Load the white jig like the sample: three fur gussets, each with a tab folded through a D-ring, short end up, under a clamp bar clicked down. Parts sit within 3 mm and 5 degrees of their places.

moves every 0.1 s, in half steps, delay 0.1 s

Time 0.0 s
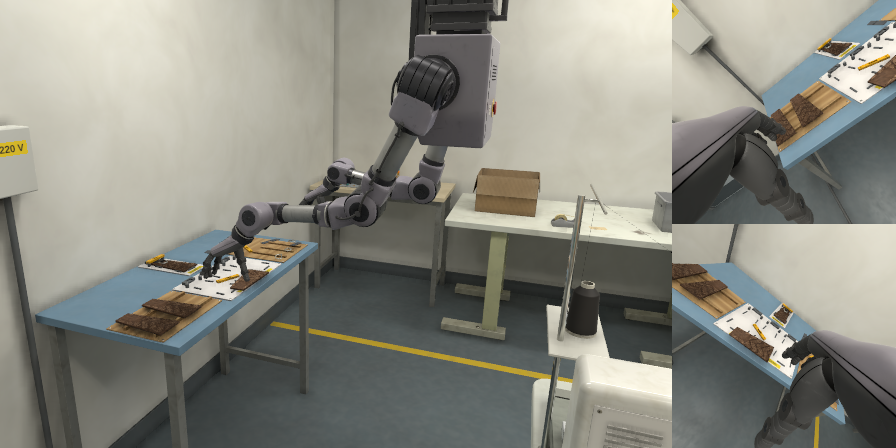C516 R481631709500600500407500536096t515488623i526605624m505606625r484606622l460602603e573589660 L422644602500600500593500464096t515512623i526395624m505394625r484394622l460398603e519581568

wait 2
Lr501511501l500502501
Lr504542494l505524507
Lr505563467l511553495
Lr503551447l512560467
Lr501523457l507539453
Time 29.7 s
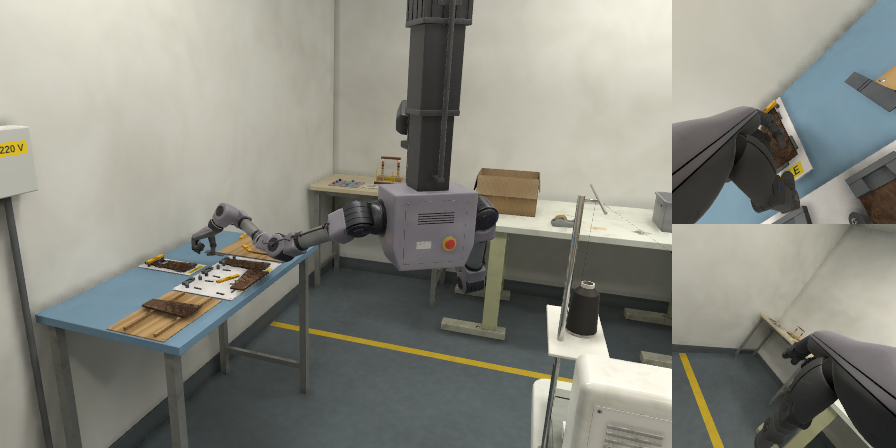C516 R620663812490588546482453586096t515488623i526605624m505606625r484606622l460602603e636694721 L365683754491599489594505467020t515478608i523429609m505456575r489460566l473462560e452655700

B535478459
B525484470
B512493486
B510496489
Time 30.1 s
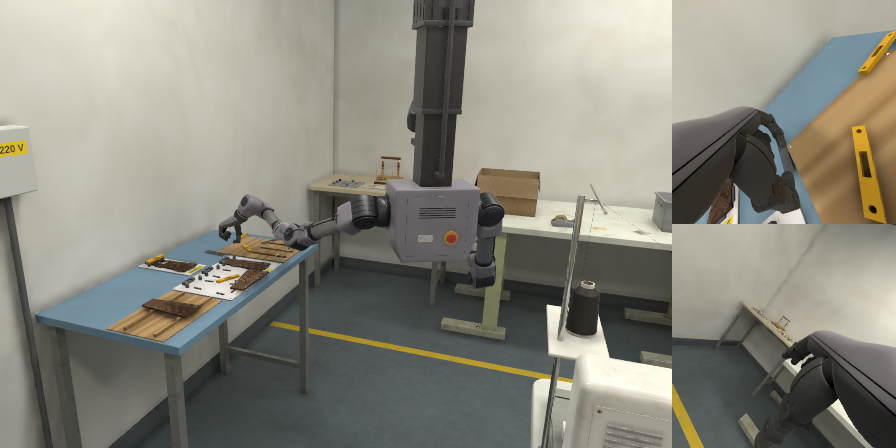C516 R643661823495588547491452587096t515488623i526605624m505606625r484606622l460602603e649694729 L383683793490599490590505457020t515478608i523429609m505456575r489460566l473462560e464655729

B520492477
B533485462
B538482456
B534484462
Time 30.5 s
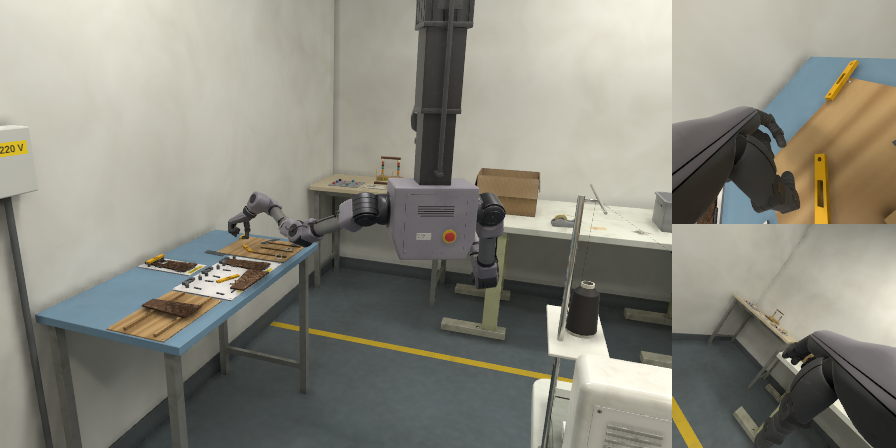C516 R655663825499588547498453588096t515488623i526605624m505606625r484606622l460602603e655695733 L394683815489599491587505450020t515478608i523429609m505456575r489460566l473462560e470655746

B520492479
hold
hold
hold
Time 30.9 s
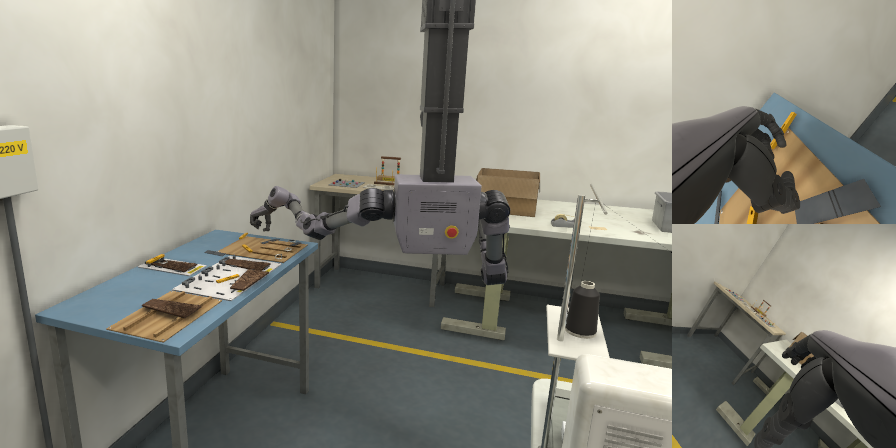C516 R671662831502588547504453588096t515488623i526605624m505606625r484606622l460602603e663694737 L410683841489599491583505444020t515478608i523429609m505456575r489460566l473462560e479655765

hold
hold
hold
hold
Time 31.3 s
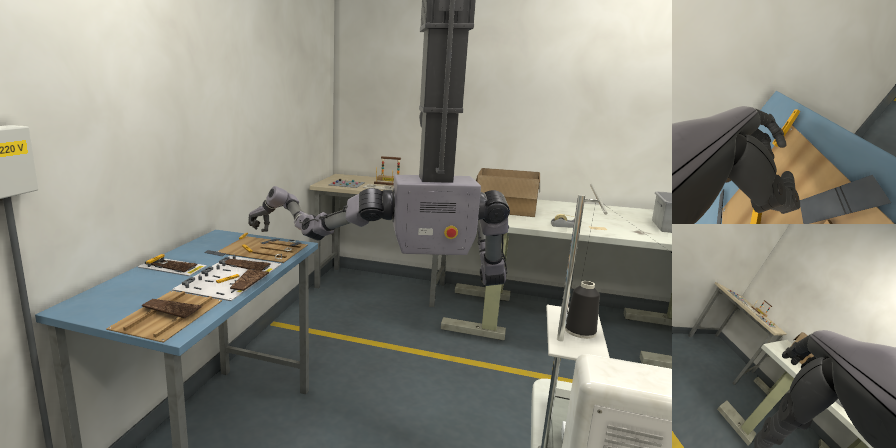C516 R671662830502588547504453588096t515488623i526605624m505606625r484606622l460602603e662694737 L409683840489599492583505444020t515478608i523429609m505456575r489460566l473462560e479655764

hold
hold
L512506501496500505500
L523512501491500509500
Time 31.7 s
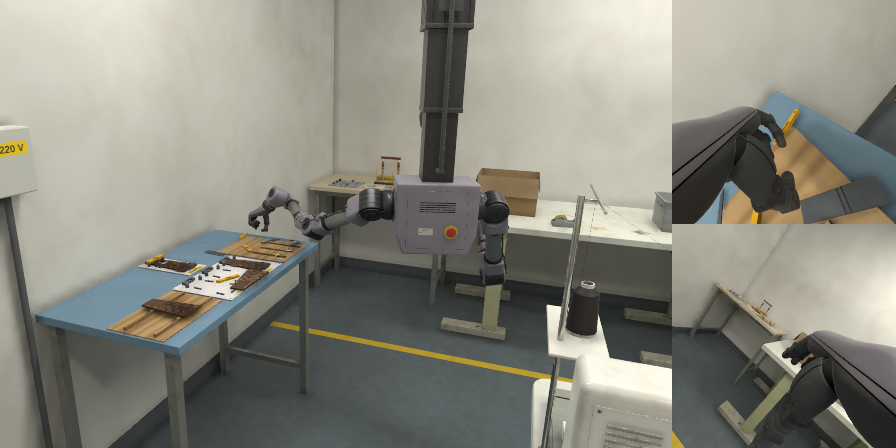C516 R670662830502588547504453588096t515488623i526605624m505606625r484606622l460602603e662694737 L409683840489599492583505444020t515478608i523429609m505456575r489460566l473462560e479655764

L535518502489500513500
L539520502485500515500
L542522503483500516500
L540522504484500517500
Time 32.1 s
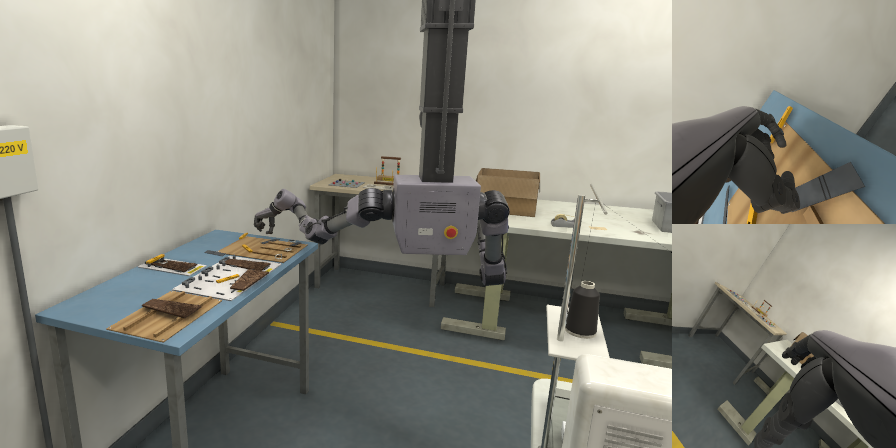C516 R670662830502588547504453588096t515488623i526605624m505606625r484606622l460602603e662694737 L415686840480597483582507444020t515478608i523429609m505456575r489460566l473462560e484660765

L538522503486500516500
L537520501485500515500
L528522501488500511500
L516524501494502505500
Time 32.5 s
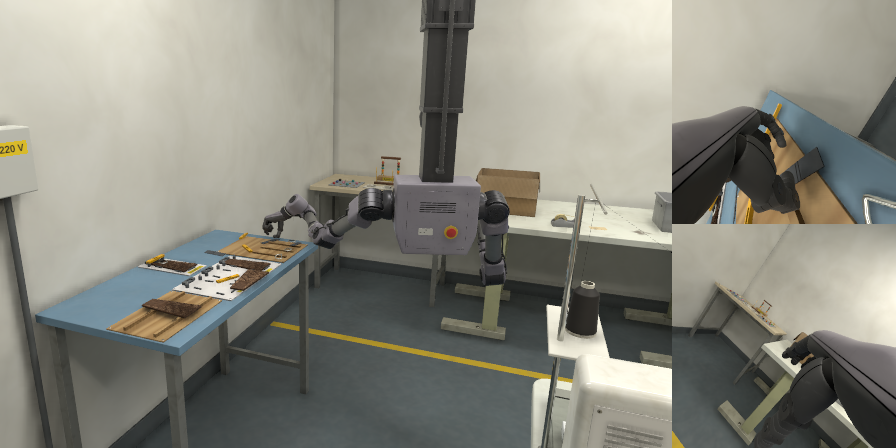C516 R670662830502588547504453588096t515488623i526605624m505606625r484606622l460602603e662694737 L423691840468591473581511443020t515478608i523429609m505456575r489460566l473462560e491666766

L504522500496502502500
L500518500
hold
L500506500
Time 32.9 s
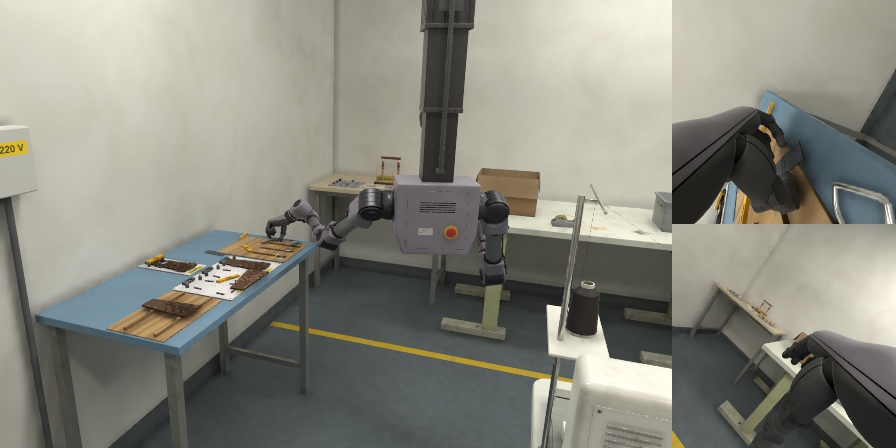C516 R670662830502588547504453588096t515488623i526605624m505606625r484606622l460602603e662694737 L425695840466589470580511441020t515478608i523429609m505456575r489460566l473462560e494667767

Lt502501501
hold
Lt502499501i500501500
Lt502496501i500505500
hold
Li499505501
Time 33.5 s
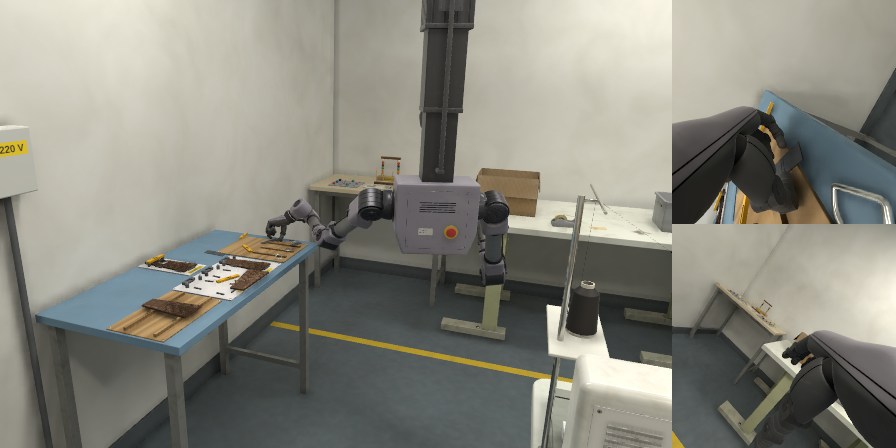C516 R670662830502588547504453588096t515488623i526605624m505606625r484606622l460602603e662694737 L425695840466589470580511441018t514477608i523432609m505456575r489460566l473462560e494667767

Li499505500
Lt501497500i499505500
Li499505500
Lt501497500i500505500
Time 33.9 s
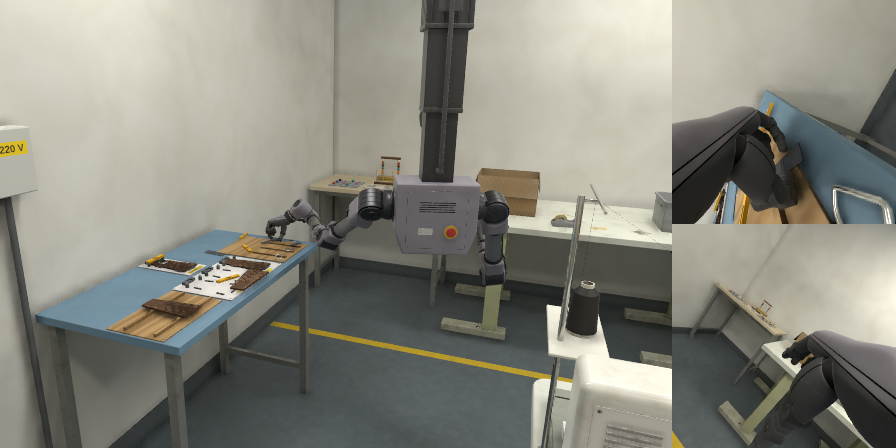C516 R670662830502588547504453588096t515488623i526605624m505606625r484606622l460602603e662694737 L425695840466589470580511441012t515474608i522438609m505456575r489460566l473462560e494667767

Lt501497500i500505500
Lt501499500i500501500
Lt501497499i500503498m500500497r500500498l500500498
Lt502495498i500504497r500500497
Lt501494499i499506498m500500497l500500497
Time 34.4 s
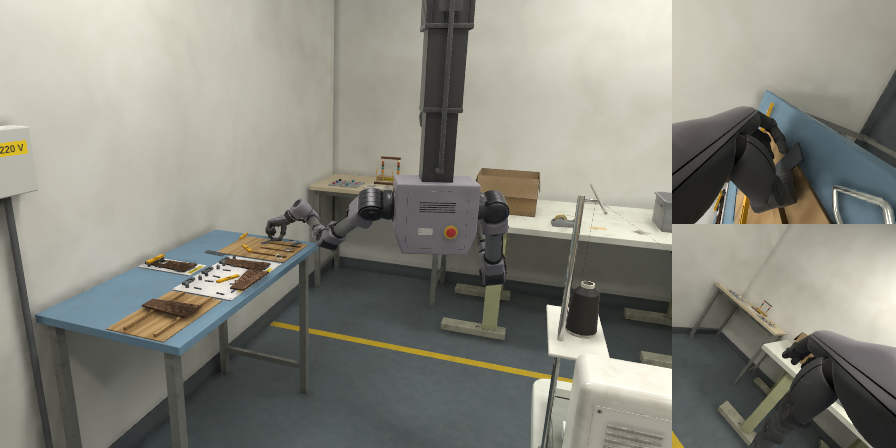C516 R670662830502588547504453588096t515488623i526605624m505606625r484606622l460602603e662694737 L425695840466589470580511441010t515473608i522439610m505456574r489460566l473462559e494667767

L501504497t501495499m500500497r500500497
L501502497m500500497r500500497l500500498
L501500497m500500497l500500498
L499498498m500500497r500500497l500500498
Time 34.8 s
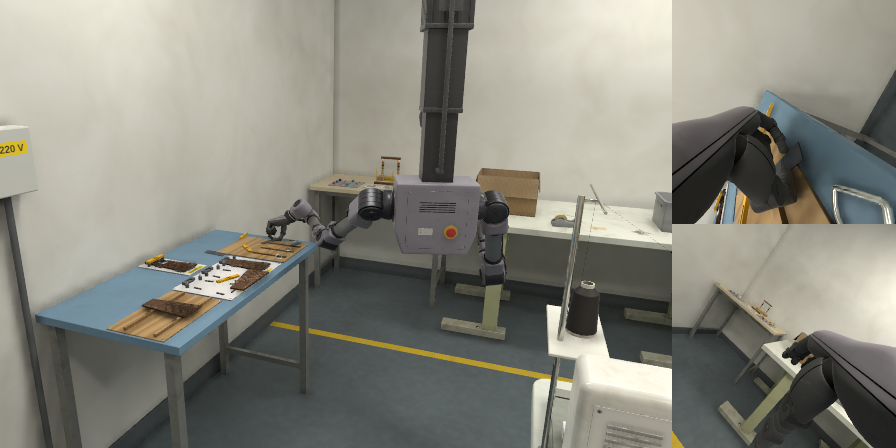C516 R670662830502588547504453588096t515488623i526605624m505606625r484606622l460602603e662694737 L425695840466589470580511441010t515473608i522439610m505456570r489460562l473462556e494667767

L499498498
Lt501496499i500504498m500500497r500499497l500499498
Lt501497499i500503498m500499498r500499499
Lm500499500r500499500
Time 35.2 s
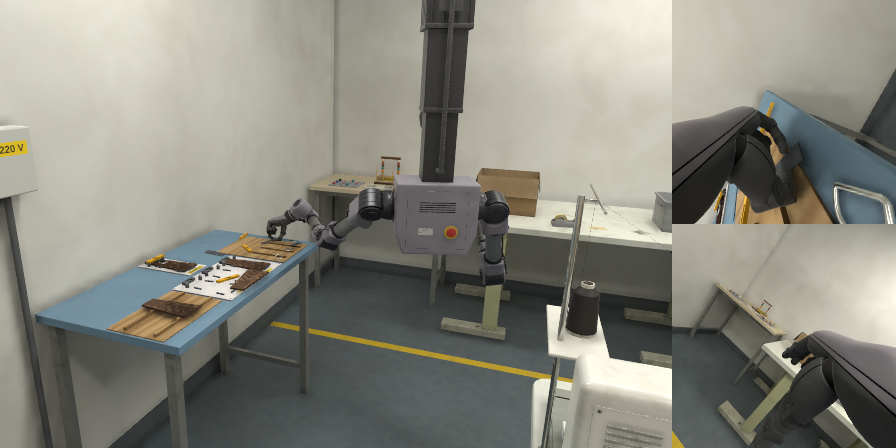C516 R670662830502588547504453588096t515488623i526605624m505606625r484606622l460602603e662694737 L425694840466589470580511441010t515473609i522440610m505456566r488459559l473462554e494667767

L500498500t501496498i500504498m500500502r500500502l500500501
L500490500t501493497i499507496r500500501l500500501
L500478500t502489495i499511494m500500499r500500499l500499500
L500460500m500500497r500499498l500499498
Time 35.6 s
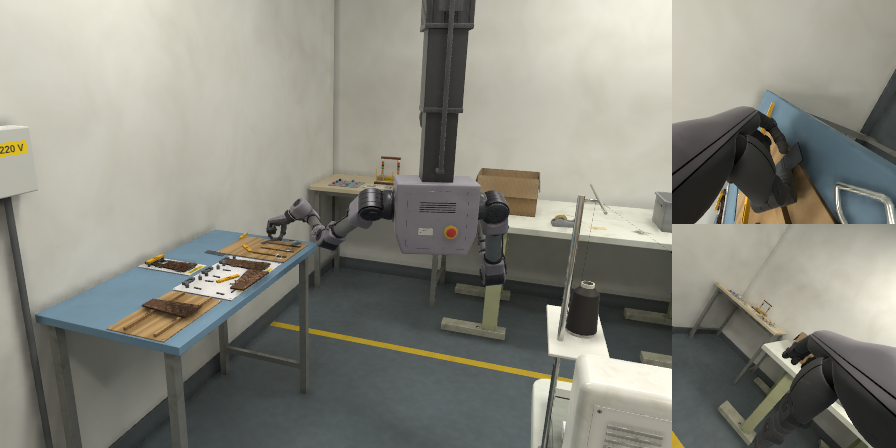C516 R670662830502588547504453588096t515488623i526605624m505606625r484606622l460602603e662694737 L425694840466589470580511441010t515473609i522439610m505456567r488459559l473461554e494667767

L500448500502502499500t502488495i499512494r500499498
L509454500501512497500m500499498r500499498l500499498
L518464500503524496500
L526482498503532496500
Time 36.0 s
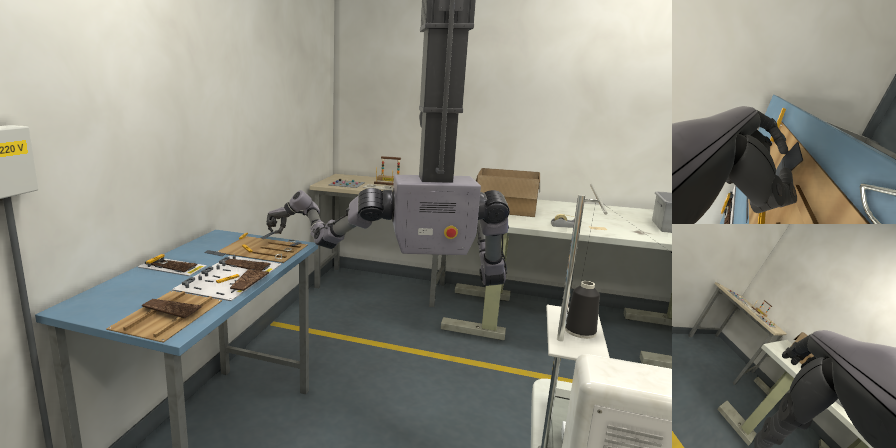C516 R670662830502588547504453588096t515488623i526605624m505606625r484606622l460602603e662694737 L426684840465589472578511438010t515473609i522440610m505456564r488458557l472460552e492666766

L526494498503534496500t502486495i499513493m500500499
L526500498503536494500t503484493i499515491
L524500499503536494500t503482492i499517490
L524500499502536495500t503484493i499515491r500499499l500500499
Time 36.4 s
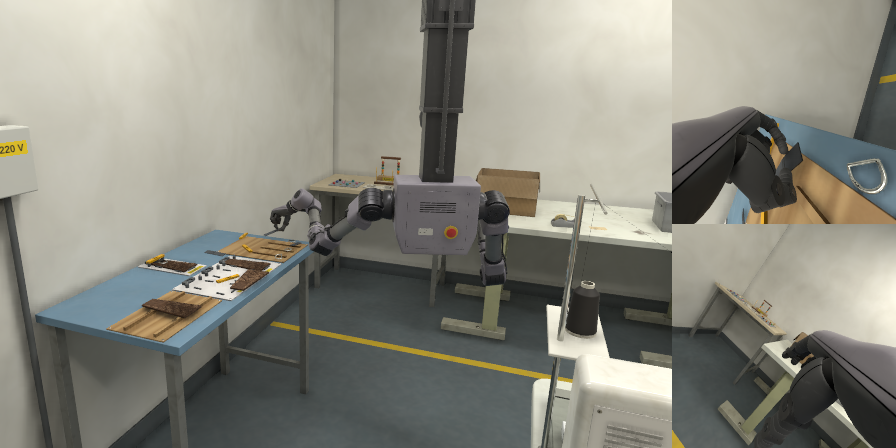C516 R671662830502588547504453588096t515488623i526605624m505606625r484606622l460602603e662694737 L431682840462591483560510421011t514473609i522440610m505455563r488457556l472460551e486671757

L526500498501536493500t503482492i498517490
L527498500503538492500t504479490i499519487
L524498499503536492500t504477489i498520486
L524500499501536493500t505475487i498522484
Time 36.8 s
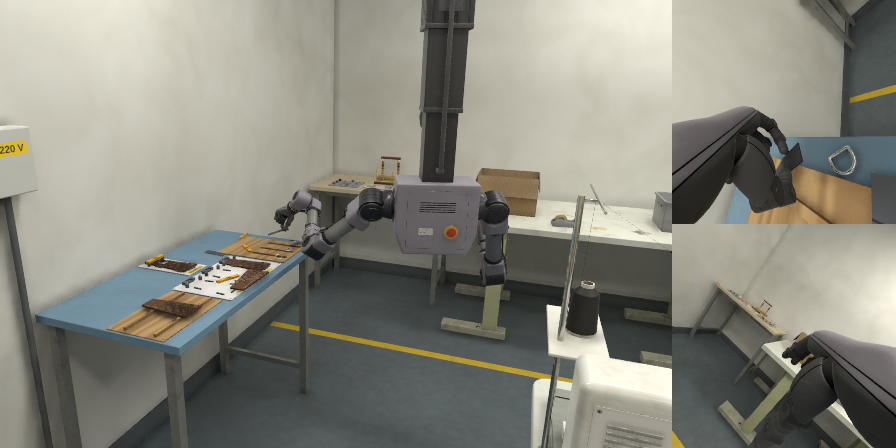C516 R671662830502588547504453588096t515488623i526605624m505606625r484606622l460602603e662694737 L437681840463593495536509407010t514473609i522440611m505455563r488457555l472460550e479671747

L522500500501536493500
L523500501501536493500
L524498499501538493500
L522498500501536493500
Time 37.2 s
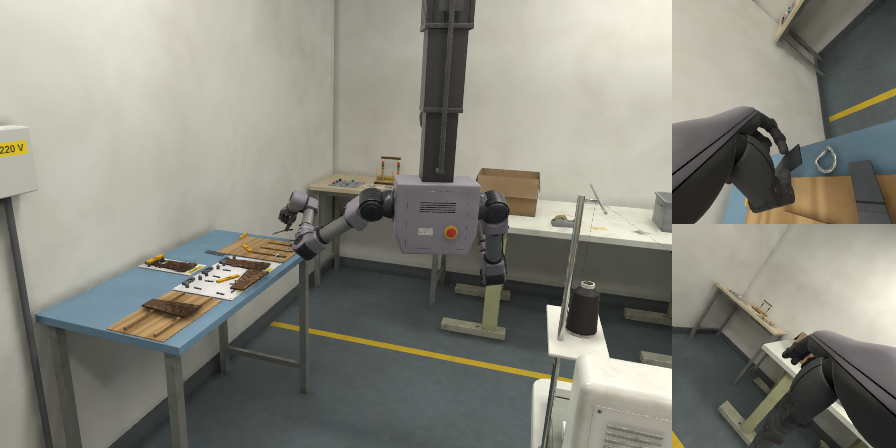C516 R670662830502588547504453588096t515488623i526605624m505606625r484606622l460602603e662694737 L443681840467594505510508401010t512472609i522440611m505455563r488456555l472460550e471668739

L521498501499534494500
L519500501499530494500
L516500501499524494500
L511500499500516496500
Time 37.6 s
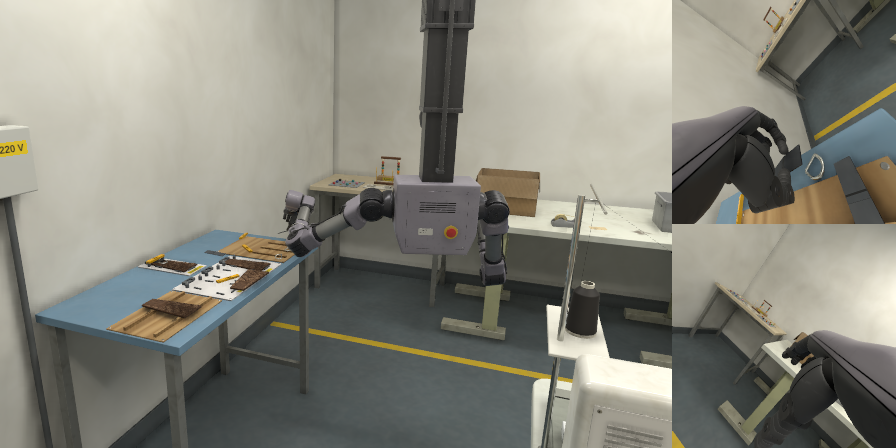C516 R670662830502588547504453588096t515488623i526605624m505606625r484606622l460602603e662694737 L448681841473595512485508401010t512472609i522440610m505455563r488456555l472460550e465662735

L506500499499510498500t507479489i499518487
L503500501499506498500t507484492i499514491m500499499r500500499l500499499
Lt506487494i499511493
Lm500500499
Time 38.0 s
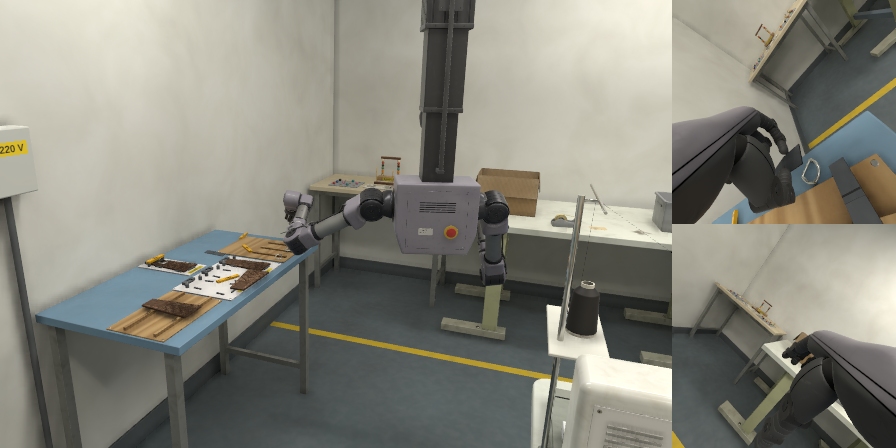C516 R670662830502588547504453588096t515488623i526605624m505606625r484606622l460602603e662694737 L450681841476596514476508403011t514473610i522440610m505455562r488456555l472459550e464660734

Lm500501500r500500501l500501501
B499501501
B491504510
B477508525
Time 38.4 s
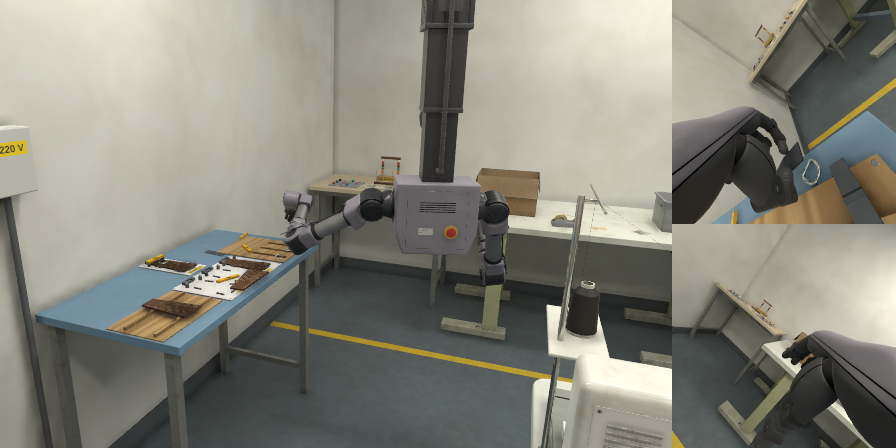C516 R670662830502588547504453588096t515488623i526605624m505606625r484606622l460602603e662694737 L450681841476596514476508403011t515473609i522440610m505455562r488456555l472460550e463660734

B465512539
B460514544
B466512536
B480508522
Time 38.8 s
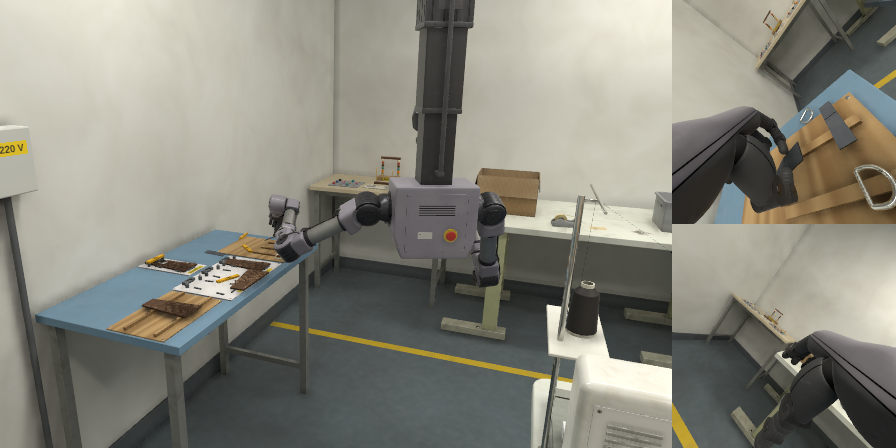C516 R651663824497588547495453588096t515488623i526605624m505606625r484606622l460602603e653694732 L430681812475596511486508401011t515473609i522440610m505455562r488456556l472460551e455660708

Lt502487494 B490504512
B487507516
Lm500500501 B474514530
B465519541
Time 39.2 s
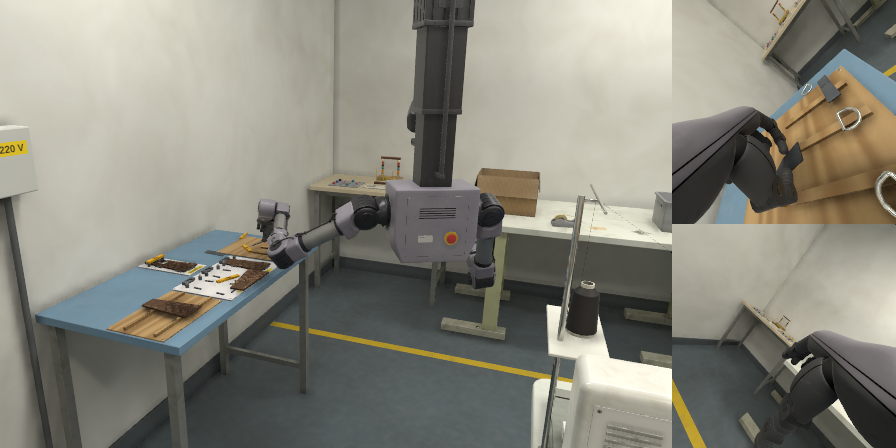C516 R641661822495588547490452587096t515488623i526605624m505606625r484606622l460602603e647694727 L421681797475596510492508401011t515473609i522440610m505455562r488456556l472460551e451660692

B464519542
B473514531
B488506514
Lt502486494i499513493
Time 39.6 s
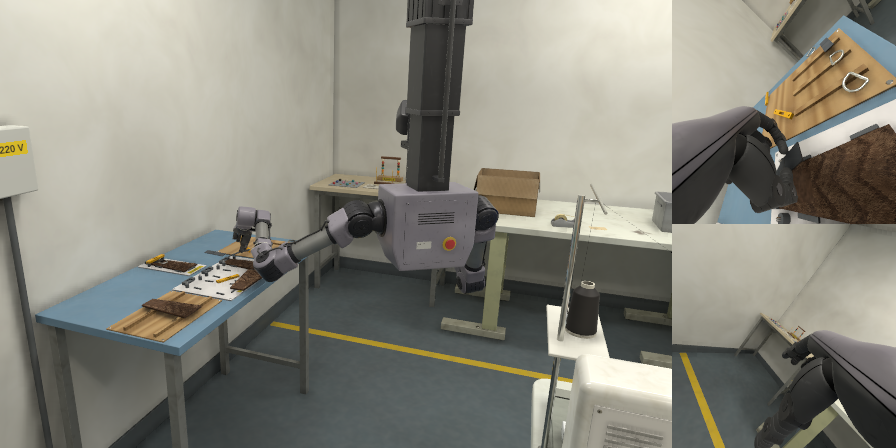C516 R617663810489588545480453586096t515488623i526605624m505606625r484606622l460602603e635694720 L401681760473596506503508400011t515473609i522440610m505455563r488456556l472460551e445660662

Lt502487494i499512493
hold
hold
hold
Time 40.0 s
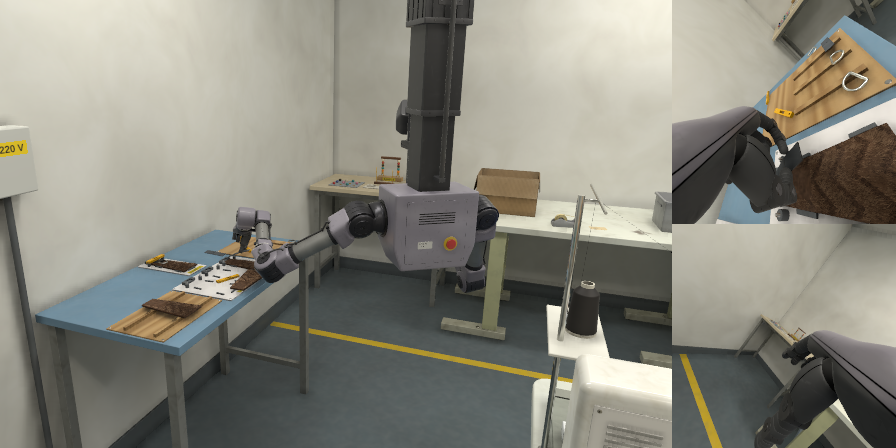C516 R618662812489588546480453586096t515488623i526605624m505606625r484606622l460602603e635694720 L402681761473596507503508400011t515473609i522440611m505455563r488456556l472460551e445660662

hold
hold
hold
hold
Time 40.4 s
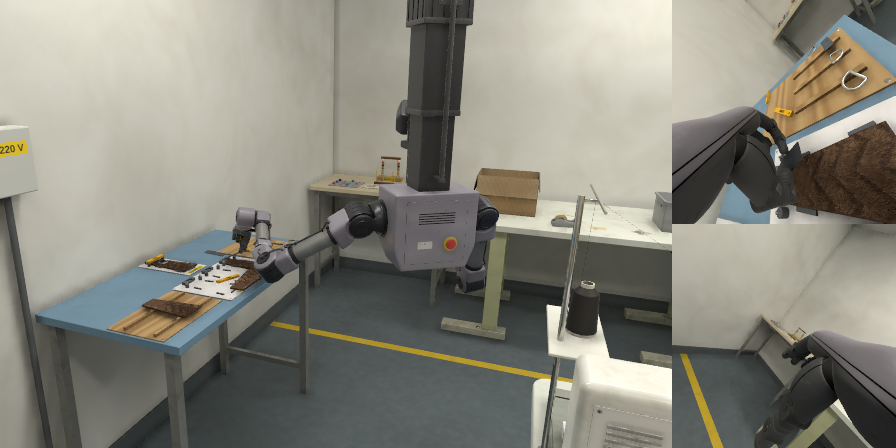C516 R617662812489588546480453586096t515488623i526605624m505606625r484606622l460602603e635694720 L402681761473596507503508400011t515473609i522440611m505455563r488456556l472460551e445660662

L502518499501500506500
L502536499503502510500
L502540499502502508500
L500534500501500506500
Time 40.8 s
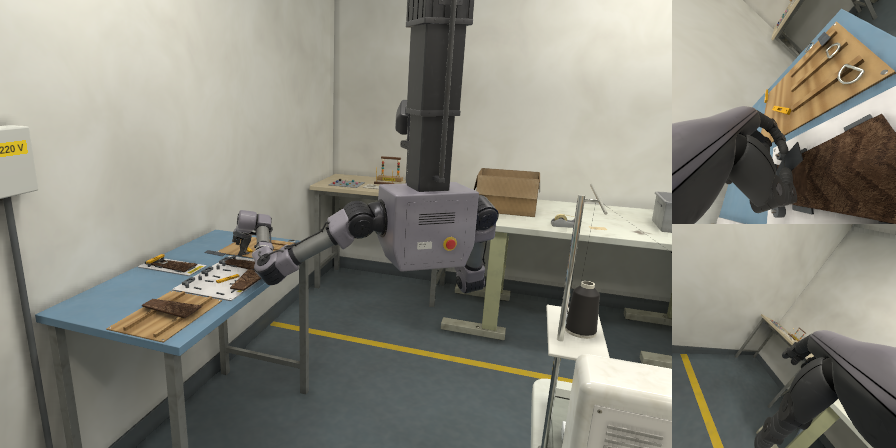C516 R617662812489588546480453586096t515488623i526605624m505606625r484606622l460602603e635694720 L402685761470595508503509400011t515473609i522440611m505455563r488456556l472460551e446662660

L498526501
L496520502501500502500
L495512503
L494506505
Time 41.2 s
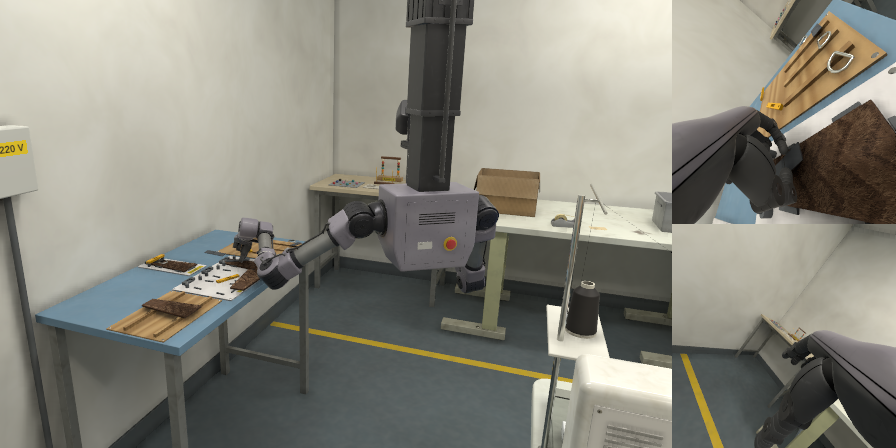C516 R617662812489588546480453586096t515488623i526605624m505606625r484606622l460602603e635694720 L402691761467594508502510400011t515473609i522440611m505455563r488456556l472460551e448666660

L494500510
L497500511
L497498508500502500500
L496500502500506500500
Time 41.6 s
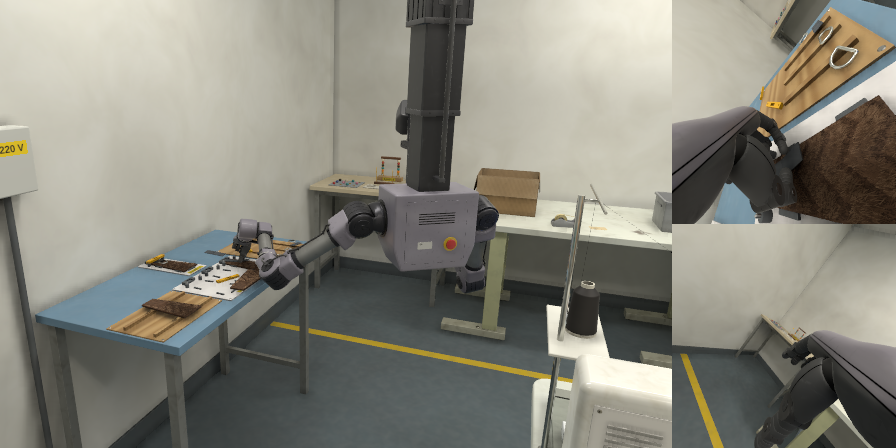C516 R617662812489588546480453586096t515488623i526605624m505606625r484606622l460602603e635694720 L401692763467594508502510400011t515473609i522440611m505455563r488456556l472460551e449667663

L496500497500506500500
L495500496500506500500
L495500496500508500500
L495500496500508500500
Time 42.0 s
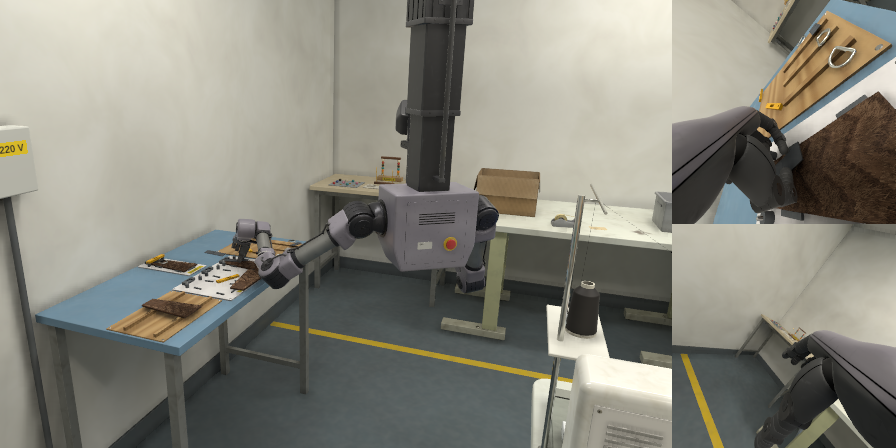C516 R617662811489588546480453586096t515488623i526605624m505606625r484606622l460602603e635694720 L400692763467594510498510400011t515473609i522440611m505455563r488456556l472460551e449666663

L495500496500508500500
L495500496500510500500
L497500495500510500500
L496500493500510500500
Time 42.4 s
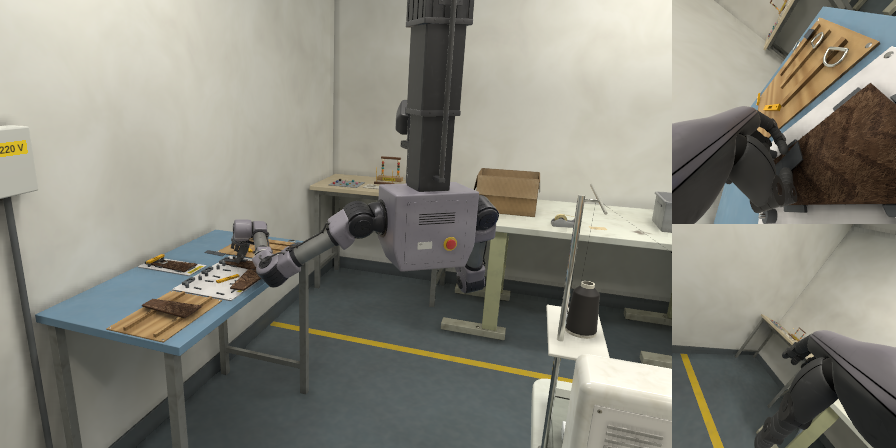C516 R617662811489588546480453586096t515488623i526605624m505606625r484606622l460602603e635694720 L399692762468594512491510401011t515473609i522440611m505455563r488456556l472460551e447663661

L495500494500510500500
L495498494500510500500
L495500496500510500500
L495500496499508498500
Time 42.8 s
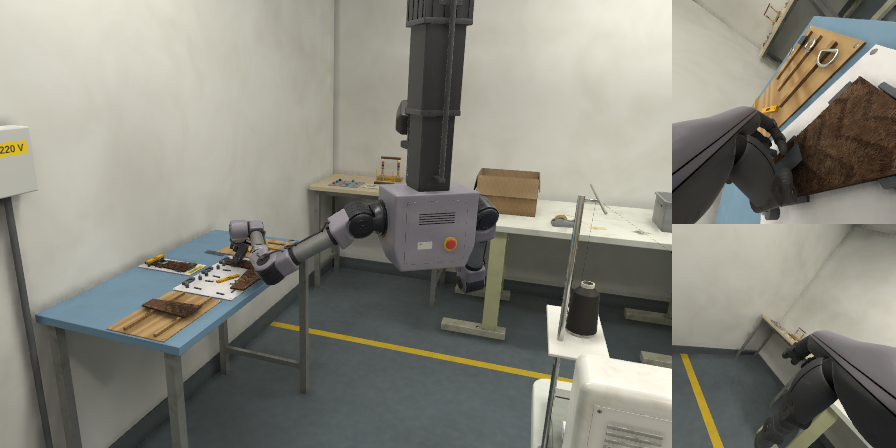C516 R617662811489588546480453586096t515488623i526605624m505606625r484606622l460602603e635694720 L398692760469594514484510402011t515473609i522440611m505455563r488456556l472460551e445661659

L496500497500506496500
L497500499498502492500
L496498502494500485500
L496498502491500478500
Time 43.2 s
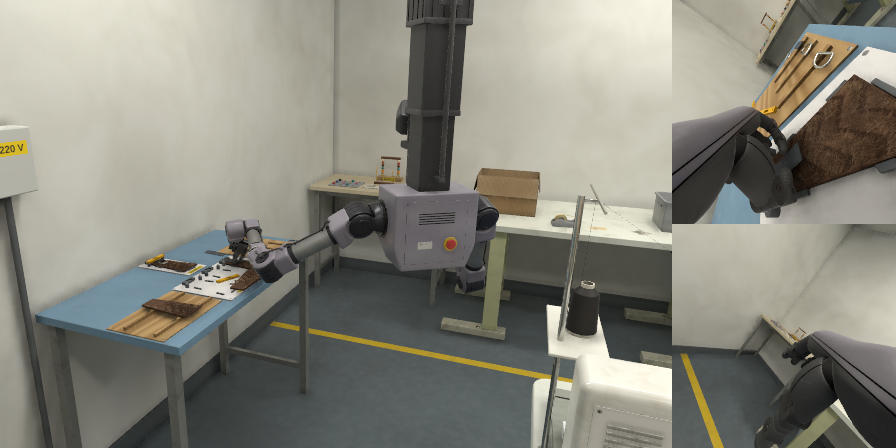C516 R617662811489588546480453586096t515488623i526605624m505606625r484606622l460602603e635694720 L398692760473595515480509403011t515473609i522440611m505455563r488456556l472460551e444659660

L495498503489500474500
L495498503489500474500t503486494i499513492
L494498501488498472500t503484493i499515491
L494498501488498472500t503482492i498517489
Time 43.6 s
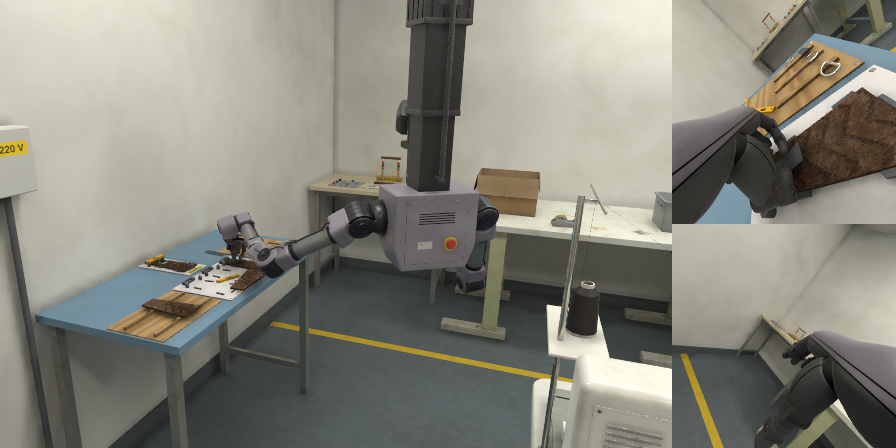C516 R617662811489588546480453586096t515488623i526605624m505606625r484606622l460602603e635694720 L397692760490599508481506402011t515473609i522440611m505455563r488456556l472460551e445658671

L495498503490500476500t504479490i499519487
L495498503492500480500t504477489i498521486
L496498502494500485500t504475487i498522484
L498500501494500489500
